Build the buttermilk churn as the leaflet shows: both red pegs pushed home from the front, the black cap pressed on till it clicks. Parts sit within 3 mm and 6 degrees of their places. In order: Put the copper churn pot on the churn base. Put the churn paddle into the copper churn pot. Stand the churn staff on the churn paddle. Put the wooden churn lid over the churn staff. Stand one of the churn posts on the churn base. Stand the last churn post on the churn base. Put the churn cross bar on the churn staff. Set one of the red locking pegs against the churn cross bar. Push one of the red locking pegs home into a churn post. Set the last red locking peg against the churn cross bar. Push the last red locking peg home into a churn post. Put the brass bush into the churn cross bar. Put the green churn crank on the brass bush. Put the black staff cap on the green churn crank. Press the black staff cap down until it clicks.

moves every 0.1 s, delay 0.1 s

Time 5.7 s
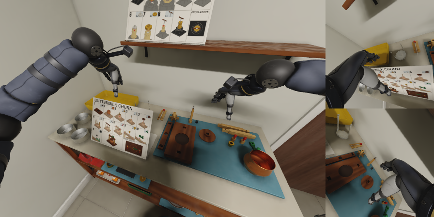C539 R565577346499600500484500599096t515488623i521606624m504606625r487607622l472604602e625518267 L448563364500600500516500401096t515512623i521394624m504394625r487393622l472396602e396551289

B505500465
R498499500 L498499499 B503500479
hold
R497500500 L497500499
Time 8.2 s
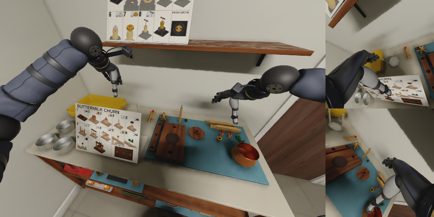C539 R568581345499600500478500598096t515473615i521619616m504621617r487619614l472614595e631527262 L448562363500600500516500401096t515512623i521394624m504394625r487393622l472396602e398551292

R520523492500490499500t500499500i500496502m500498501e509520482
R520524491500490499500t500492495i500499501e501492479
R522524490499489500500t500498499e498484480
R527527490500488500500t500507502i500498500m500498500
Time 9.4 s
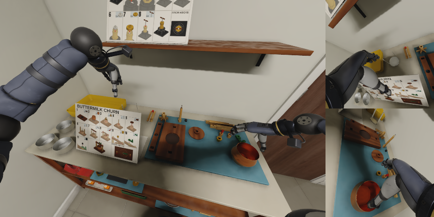C539 R604619332500600500429499570096t515480619i521613620m504615621r487615617l472611597e637541245 L448562364500600500516500401096t515512623i521394624m504394625r487393622l472396602e397551292

R516517494500491499500
R509509496
R503503498
hold
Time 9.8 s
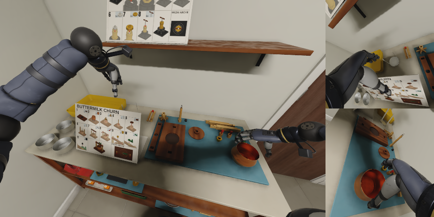C539 R614629329500600501419499559096t515480619i521614620m504615621r487615617l472611597e638545247 L447562363500600500516500401096t515512623i521394624m504394625r487393622l472396602e397551292

hold
R499509501
R499518501
R499520501
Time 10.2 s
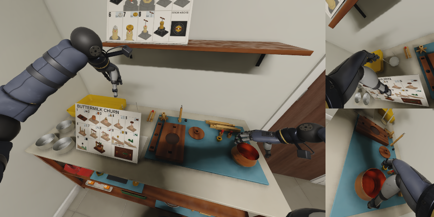C539 R614630329500600501419500559096t515480619i521614620m504615621r487615617l472611597e638545248 L448562364500600500516500401096t515512623i521394624m504394625r487393622l472396602e397551292

R500518501
R500511500
hold
R499500500500499500500
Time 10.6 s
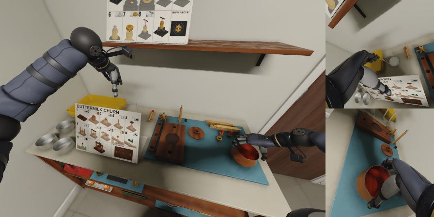C539 R614638329500600500419500559096t515480619i521614620m504615621r487615617l472611597e638548250 L447562363500600500516500401096t515512623i521394624m504394625r487393622l472396602e397551292

hold
R500499500
Rt500505503i500496503m500495503r500496503l500495504
Rt500506503m500494503r500495503l500494505
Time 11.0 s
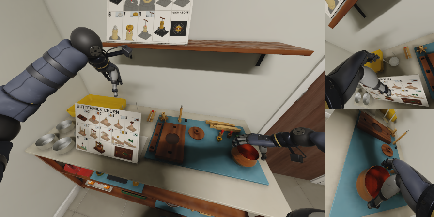C539 R614638329500600500418500558096t515480619i521614620m504614621r487615617l472611597e638549250 L448562363500600500516500401096t515512623i521394624m504394625r487393622l472396602e397551292

Rt500507503i500494503m500494503r500494503
Rt500507503i500492503m500494502r500493502l500495503
Rm500495501l500495503
Rt501500500m500495501r500496501l500497502
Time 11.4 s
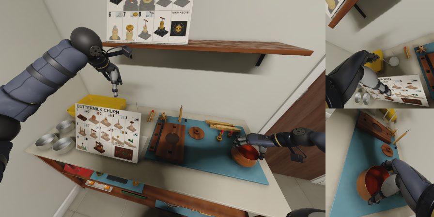C539 R614638329500600500418500558096t515487622i521607623m504607625r488608621l472605602e638548250 L448562363500600500516500401096t515512623i521394624m504394625r487393622l472396602e397551292

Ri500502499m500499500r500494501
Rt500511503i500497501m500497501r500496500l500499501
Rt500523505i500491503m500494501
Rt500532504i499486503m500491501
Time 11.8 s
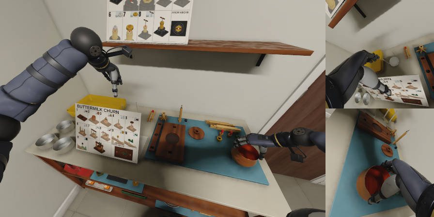C539 R614638329500600500418500558096t515489623i521606624m504605625r488601622l472601604e638548250 L448562363500600500516500401096t515512623i521394624m504394625r487393622l472396602e397551292

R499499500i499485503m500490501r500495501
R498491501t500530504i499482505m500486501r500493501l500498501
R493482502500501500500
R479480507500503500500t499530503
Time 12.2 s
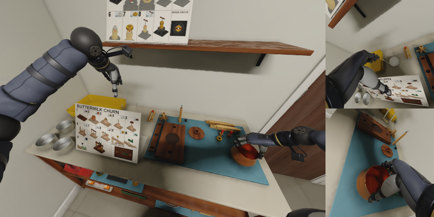C539 R613635329500600500419500558096t516491624i521606624m503605626r487600622l472600605e638548250 L447562363500600500516500401096t515512623i521394624m504394625r487393622l472396602e397551292

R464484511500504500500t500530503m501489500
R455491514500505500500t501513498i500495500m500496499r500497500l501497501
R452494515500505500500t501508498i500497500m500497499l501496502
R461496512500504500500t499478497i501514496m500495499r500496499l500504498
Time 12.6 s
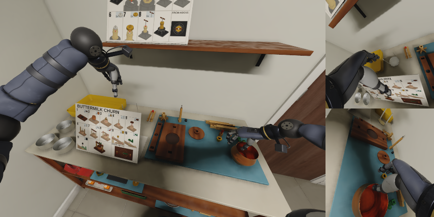C539 R600629333500600500422500562051t516523627i520586629m504592626r487595622l472598606e638548252 L448562364500600500516500401096t515512623i521394624m504394625r487393622l472396602e397551292

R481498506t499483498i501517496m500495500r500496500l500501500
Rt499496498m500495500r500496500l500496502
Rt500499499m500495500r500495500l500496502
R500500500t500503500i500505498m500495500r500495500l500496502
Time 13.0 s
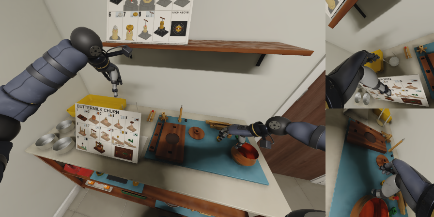C539 R589628336500600500424501565061t515513624i521594627m504585625r487589622l472596607e638551255 L448562364500600500516500401096t515512623i521394624m504394625r487393622l472396602e397551292

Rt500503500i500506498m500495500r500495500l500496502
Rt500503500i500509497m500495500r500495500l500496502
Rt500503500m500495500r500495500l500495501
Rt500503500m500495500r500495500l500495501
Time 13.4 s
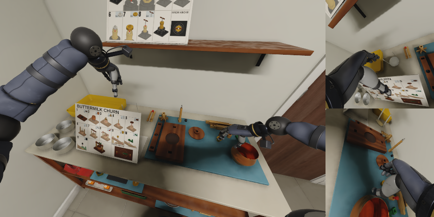C539 R589628336500600500424500565058t515515625i521598627m504579625r487583622l472590609e638551255 L448562363500600500516500401096t515512623i521394624m504394625r487393622l472396602e397551292

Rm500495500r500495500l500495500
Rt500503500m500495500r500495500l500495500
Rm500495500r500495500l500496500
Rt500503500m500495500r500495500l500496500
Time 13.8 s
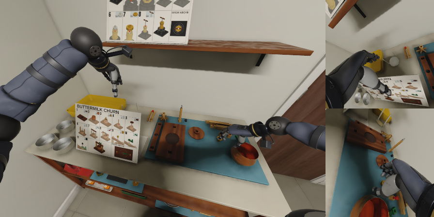C539 R589628336500600500424500565052t515518625i521599626m504572625r487576622l472583609e638551255 L448562363500600500516500401096t515512623i521394624m504394625r487393622l472396602e397551292

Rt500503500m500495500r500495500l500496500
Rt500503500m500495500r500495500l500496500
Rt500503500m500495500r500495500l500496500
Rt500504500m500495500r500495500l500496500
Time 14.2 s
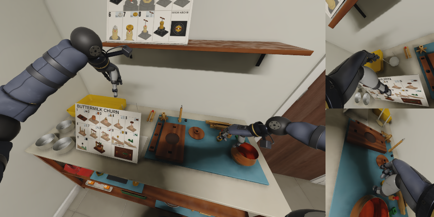C539 R589628336500600500424500565046t515522625i521599626m504566625r487570622l472578609e638551255 L448562363500600500516500401096t515512623i521394624m504394625r487393622l472396602e397551292

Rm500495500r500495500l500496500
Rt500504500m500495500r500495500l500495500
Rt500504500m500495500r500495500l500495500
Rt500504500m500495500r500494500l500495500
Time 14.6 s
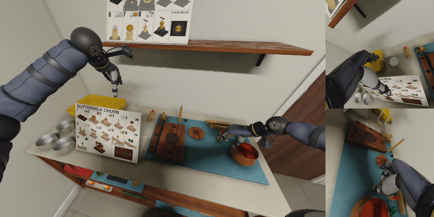C539 R589628336500600500424500565039t515526625i521599626m504560625r487564622l472572609e638551255 L448562363500600500516500401096t515512623i521394624m504394625r487393622l472396602e397551292

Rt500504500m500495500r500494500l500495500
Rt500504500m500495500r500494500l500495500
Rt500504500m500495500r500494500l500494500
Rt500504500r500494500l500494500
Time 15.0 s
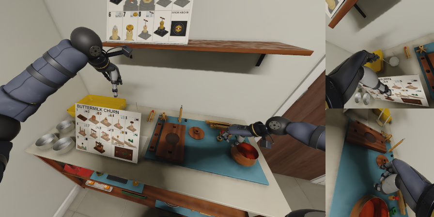C539 R589628336500600500424500565031t516531625i521599626m504553625r487556622l472566609e638551255 L448562363500600500516500401096t515512623i521394624m504394625r487393622l472396602e397551292

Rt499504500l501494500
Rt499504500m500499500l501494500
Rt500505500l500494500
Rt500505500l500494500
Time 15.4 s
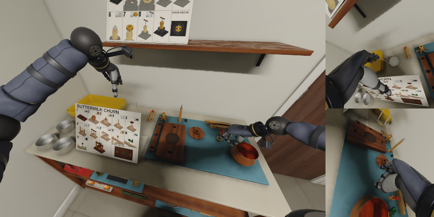C539 R589628336500600500424500565024t515535625i521599626m504551625r487551622l473558609e638551255 L448562363500600500516500401096t515512623i521394624m504394625r487393622l472396602e397551292

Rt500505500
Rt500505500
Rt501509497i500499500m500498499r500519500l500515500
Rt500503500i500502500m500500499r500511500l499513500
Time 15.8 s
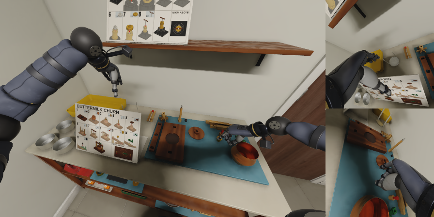C539 R589628336500600500424500565018t515541625i521599626m504550625r487552622l472554610e638551255 L448562363500600500516500401096t515512623i521394624m504394625r487393622l472396602e397551292

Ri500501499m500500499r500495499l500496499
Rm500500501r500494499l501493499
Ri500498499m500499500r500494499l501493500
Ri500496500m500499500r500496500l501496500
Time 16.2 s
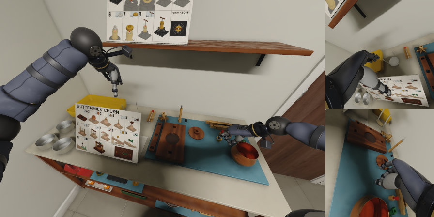C539 R589628336500600500424500565016t515543625i521599626m504551626r487556621l472557609e638551255 L448562363500600500516500401096t515512623i521394624m504394625r487393622l472396602e397551292

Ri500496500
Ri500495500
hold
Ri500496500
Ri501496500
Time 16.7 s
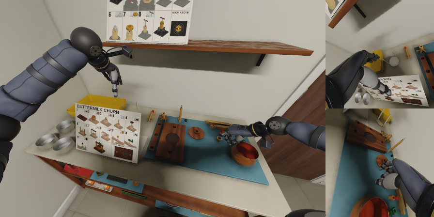C539 R589628336500600500424500565013t515543625i520592626m504551625r487551622l473553609e638551255 L448562363500600500516500401096t515512623i521394624m504394625r487393622l472396602e397551292

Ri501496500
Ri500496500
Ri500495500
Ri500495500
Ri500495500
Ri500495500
